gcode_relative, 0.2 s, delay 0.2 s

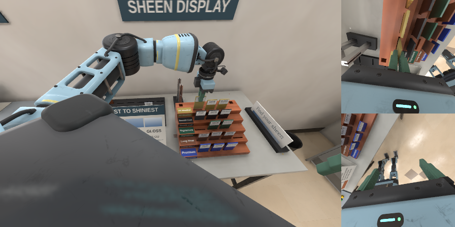R 317 -235 344, 0 0 -100, 1 -100 0, 110. L 538 165 220, 0 1 -100, -79 -62 -1, 5. Base. Head 33 47. Camera 83 44 589, 57 38 -73, 55 -83 0

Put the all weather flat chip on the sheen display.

T2 G91 G1 X0.8 Y0.4 Z-4.4 A0.0 B0.0 C0.0 S0.0
